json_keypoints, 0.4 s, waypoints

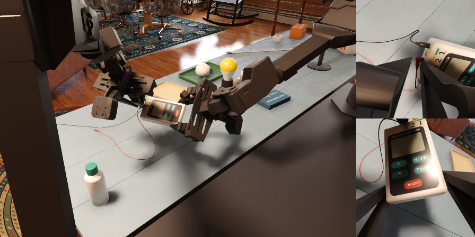R 353 72 106, 84 8 -54, 42 -73 55, 65. L 437 137 129, 18 -42 -89, -88 -48 5, 13. Camera -113 455 492, 65 -53 -55, -65 -76 -3
{"right": {"points": [251.6, 61.6, 170.4, 334.8, 102.3, 83.1, 370.3, 41.0, 129.2]}, "left": {"points": [415.1, 188.2, 235.1, 422.6, 129.4, 129.4, 451.3, 145.0, 127.8]}}

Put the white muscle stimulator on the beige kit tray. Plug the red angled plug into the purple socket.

{"right": {"points": [249.6, 62.3, 170.4, 333.8, 101.2, 84.6, 367.0, 43.9, 127.7]}, "left": {"points": [411.2, 196.8, 255.8, 407.6, 131.9, 150.7, 459.3, 160.4, 147.9]}}
